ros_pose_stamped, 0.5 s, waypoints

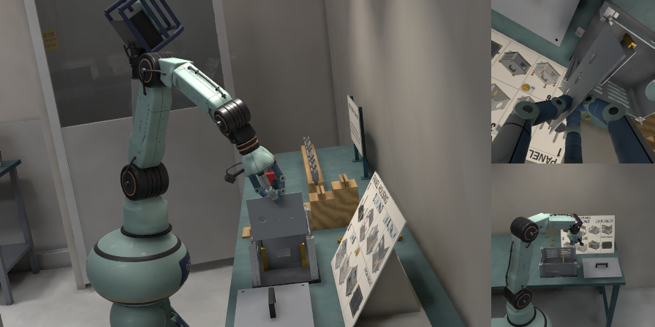R 397 -321 1110, 34 -1 -94, 2 100 -1, 0, tips 0 -9 146, 5 3 146, -5 3 146. Base. Camera 454 -1988 1636, -7 97 -24, 99 4 -13
pose: {position: {x: 0.3968, y: -0.3207, z: 1.1101}, orientation: {x: 0.008, y: 0.985, z: -0.005, w: 0.175}}
gripper: {position: 0.0000}
thumb: {thumb_x: 0.0000, thumb_y: -0.0091, thumb_z: 0.1460}
index: {index_x: 0.0054, index_y: 0.0031, index_z: 0.1457}
middle: {middle_x: -0.0051, middle_y: 0.0033, middle_z: 0.1458}
base: {forward: 0.0000, left: 0.0000, turn_left: 0.000}

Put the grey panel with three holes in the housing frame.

pose: {position: {x: 0.4011, y: -0.3206, z: 0.9803}, orientation: {x: 0.007, y: 0.987, z: -0.007, w: 0.157}}
gripper: {position: 0.0164}
thumb: {thumb_x: 0.0000, thumb_y: 0.0093, thumb_z: 0.1352}
index: {index_x: -0.0162, index_y: -0.0097, index_z: 0.1281}
middle: {middle_x: 0.0178, middle_y: -0.0099, middle_z: 0.1279}
base: {forward: -0.0001, left: 0.0000, turn_left: 0.000}
